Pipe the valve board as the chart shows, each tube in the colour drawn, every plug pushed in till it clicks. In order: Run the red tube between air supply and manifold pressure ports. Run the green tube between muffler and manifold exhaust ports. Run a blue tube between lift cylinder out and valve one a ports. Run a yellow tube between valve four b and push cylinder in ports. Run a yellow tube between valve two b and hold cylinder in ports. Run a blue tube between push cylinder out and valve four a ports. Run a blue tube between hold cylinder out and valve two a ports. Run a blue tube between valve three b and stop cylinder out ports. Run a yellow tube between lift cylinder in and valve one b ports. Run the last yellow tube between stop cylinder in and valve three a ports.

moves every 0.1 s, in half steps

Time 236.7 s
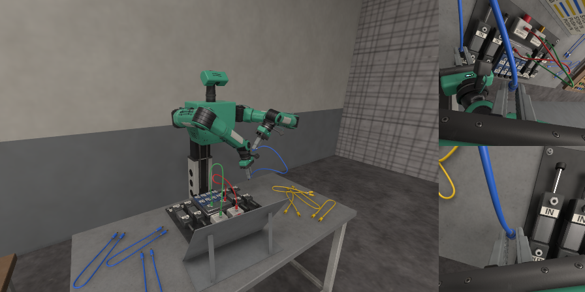C516 R549642551523597496445509417012e480539501 L550590532453586480448455427013e628561617

R423466495507486508500 L473532502476524482500
R422468491506482506500 L473532502478526482500
R422470487506478506500 L471532503478526482500
R424474484506474505500 L470534503478526484500
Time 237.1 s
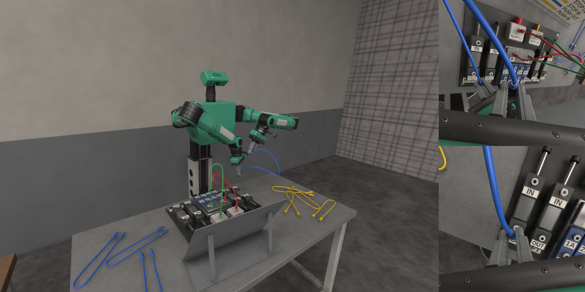C516 R532635548519598503458511410012e465533496 L545598532460588474430452447013e627564615

R427478481504472501500 L468534504478526484500
R434486477503472497500e416484485 L468534504478526484500
R443494472503474495500e421494489 L468534506480526483500
R451500469500474494500e416516486 L469534508481528485500
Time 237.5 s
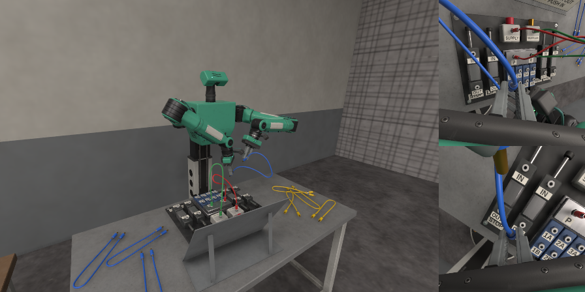C516 R519633543520597509477514404012e447529493 L538605533464588468416455470013e626567613

R457504469500474492500e412538486 L471534507479528486500
R461508470497474490500e412546488 L468534506479528486500
R466508471496474489500e414548493 L469534508481528485500
R468510472496476487500 L469534510481528485500
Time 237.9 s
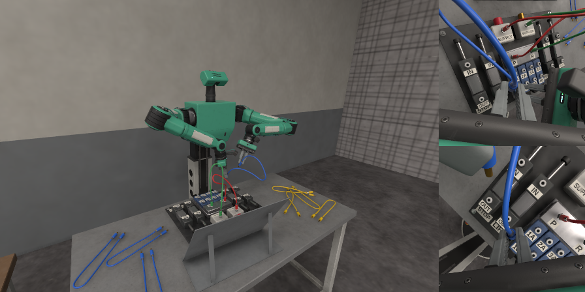C516 R511635536526596512498513401012e427538490 L532613534466586462408462496013e624571611

R471510474495478485500 L472534511481528485500
R476508476494480481500 L472532511479530488500
R479508479495482478500 L473534513481530487500
R481508481495486478500 L473534515481530487500
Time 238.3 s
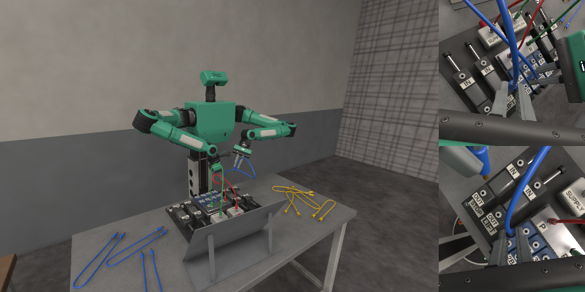C516 R506637530537592513514509401012e411542492 L526621536466584458406473522013e622575609

R486506483496490474500 L473532513481530487500
R492504488495496472500 L474534512481530487500
R496504493497500471500 L475534514481530487500
R498514494498502473500 L476534518482530489500
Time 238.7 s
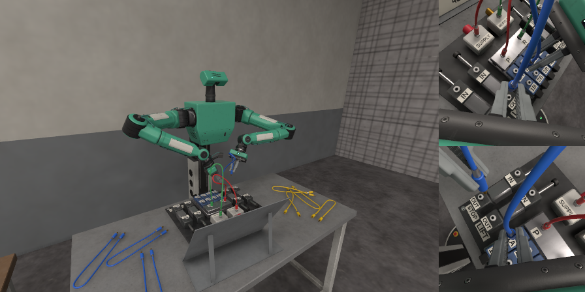C516 R504639527555583512518503402012e397549496 L520629538464581454412486546013e621578608

R498528494497502478500 L477534522482530491500
R499540498498502486500 L481536525482532491500
R501546502 L486540528485532492500
R501540504499500498500 L493556523490526495500
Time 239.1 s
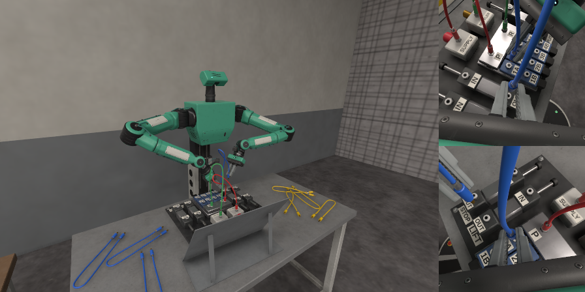C516 R504648526562578511517500401012e392559498 L516638543458578454425498566013e621582610

R501528504 L497570516493516498500
R501516502 L497564509
L499546504500502500500
L499524504
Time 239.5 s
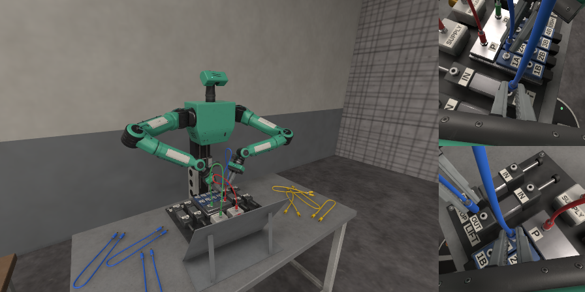C516 R504651526562578511517500401012e393562498 L516650544456578455429500570013e619589612

hold
hold
hold
L501498502
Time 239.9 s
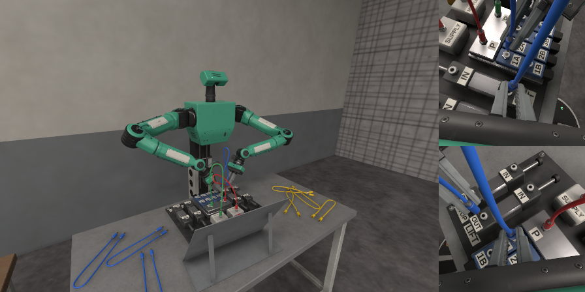C516 R504651526562578511517500401012e393562498 L516651544456578455428500570013e619589612

hold
R504498505 L503498501
hold
hold
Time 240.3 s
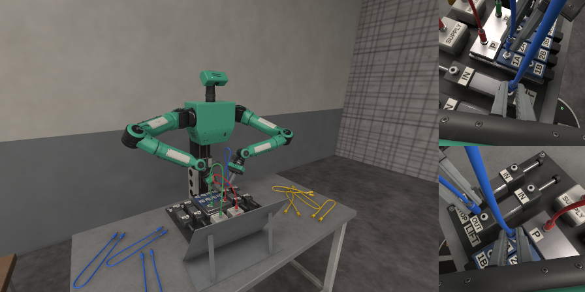C516 R504651526562578511517500401012e393562498 L516651544456578455428500570013e619589612

hold
hold
R498508501 L501512504
R497518499 L502526506
R500520500 L501526504
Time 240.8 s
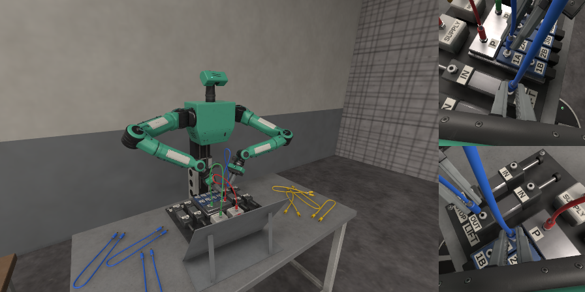C516 R504653526562578511517500401012e394563498 L516654544456578455429500570013e619591613

R501516502 L501520504
R501514502 L499516504
R501510502 L499514504
R499506504
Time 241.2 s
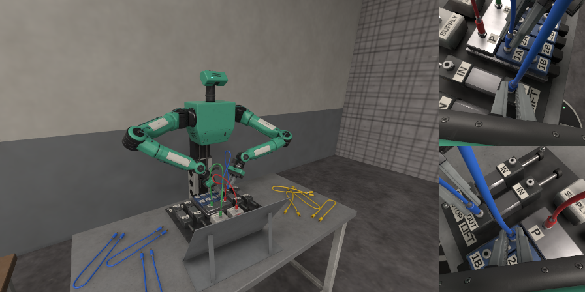C516 R504656526562578511517500401012e394565498 L516657544456578455428500570013e618593614

hold
hold
L501502502499500498500
hold
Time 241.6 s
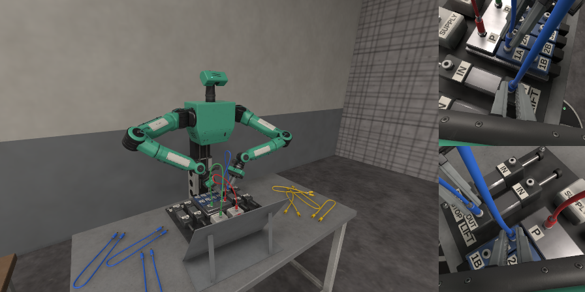C516 R504656526562578511517500401012e394565498 L516658544456578455429500570013e618594614

hold
hold
R501508504 L501504502
R501514504 L501510502
R501514504 L501514502
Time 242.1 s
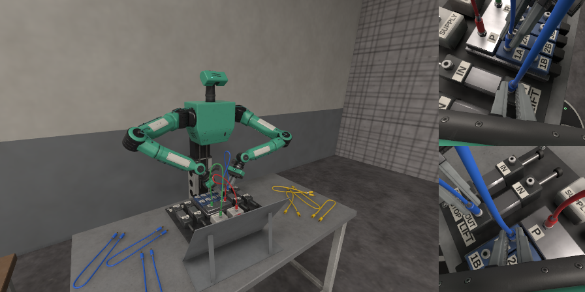C516 R504657526562578510517500401012e394566498 L516658544456577454429501570013e618594614

R501516504 L501518502
R501518502 L501520502
R501518502 L501520502
L501514502
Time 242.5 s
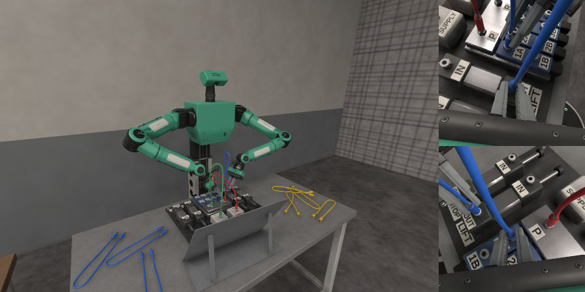C516 R504659526563577511517500401012e394567498 L516660544456577454429501570013e618595615

R499512504
hold
hold
R501508502 L501510502
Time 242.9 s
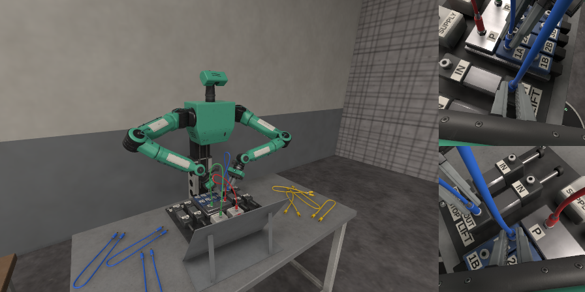C516 R504659526563577510517499401012e394567498 L516660544456577454429501570013e618595615

R501502502 L501504502
R501498502 L501502502
R499496503 L501498502
hold
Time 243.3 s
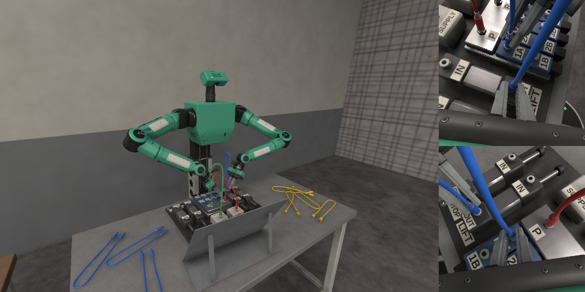C516 R504659526562578511517500401012e395567498 L516660544456578455429500570013e618595614

R499494503 L501496502
hold
hold
R499494503500500500516 L501496502500500500515
hold
